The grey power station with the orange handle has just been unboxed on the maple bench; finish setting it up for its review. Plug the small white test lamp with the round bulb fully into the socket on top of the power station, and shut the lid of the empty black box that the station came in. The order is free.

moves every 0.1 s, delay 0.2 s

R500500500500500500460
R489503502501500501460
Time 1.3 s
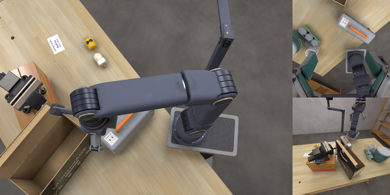C572 R470689291500600500517500599096e540654306

R473507504501500502460
R460510506502500503500
R452513508503500504460
R448514508503500505460
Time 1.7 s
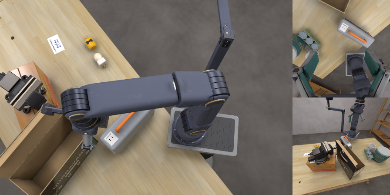C572 R462691293499600501517499599090e535654305

R447515508503500505460
R447515508503500505460
R448514508503500506460
R448513508503500506460
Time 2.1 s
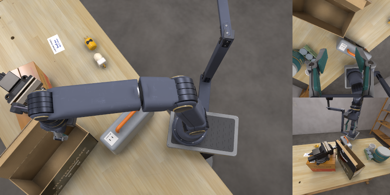C572 R439697297493600506517495598055e518657303

R447513508503500505460
R447512508503500505500
R449510508503500505500
R456508507503500505500
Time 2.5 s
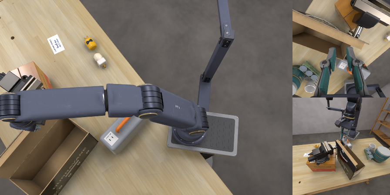C572 R417703300487599510517492598018e499664302

R466505505502500504500
R479502503
R492501502501500501500
R498500500
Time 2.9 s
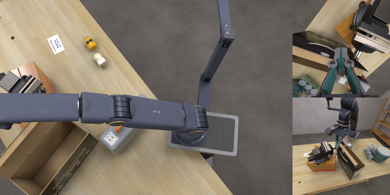C572 R400706303481597514518490598000e480680301

hold
hold
R500509500
R501523499
